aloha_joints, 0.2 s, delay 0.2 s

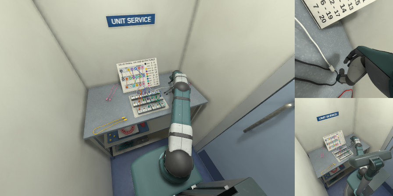R joints 30 68 46 22 -36, 747 -409 53, -2 -40 -92, 100 -4 0, 12, tips 18 28 107, 17 66 108, 6 43 74. Torso joints 639. Base. Head -19 47. Camera 16 147 740, 65 -22 -73, -32 -95 0
[0.527, 1.189, 0.811, 0.393, -0.633, 0.12, 0.018, 0.028, 0.107, 0.017, 0.066, 0.108, 0.006, 0.043, 0.074, 0.639, 0.000, 0.000, 0.000, -0.327, 0.820]

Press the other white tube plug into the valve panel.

[0.528, 1.234, 0.808, 0.348, -0.635, 0.12, 0.018, 0.028, 0.107, 0.017, 0.066, 0.108, 0.006, 0.044, 0.074, 0.639, 0.000, 0.000, 0.000, -0.327, 0.820]
